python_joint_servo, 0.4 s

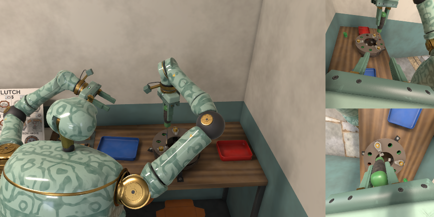R joints 154 42 -110 93 -100 127 -126, 504 -238 269, 0 0 -100, 77 64 0, 29. L joints 100 38 -52 110 -84 71 142, 489 11 286, 0 -91 -42, -100 0 -1, 52. Torso joints 171. Base. Camera -514 -491 991, 81 22 -55, 27 -96 2
right.servo_j([2.693, 0.737, -1.921, 1.628, -1.752, 2.218, -2.207])
right.gripper.move(0.029)
left.servo_j([1.744, 0.672, -0.913, 1.917, -1.468, 1.242, 2.486])
left.gripper.move(0.052)
torso.move(0.171)
base.move(0.000, 0.000, 0.000)

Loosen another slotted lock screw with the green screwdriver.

right.servo_j([2.676, 0.732, -1.888, 1.614, -1.791, 2.256, -1.590])
right.gripper.move(0.019)
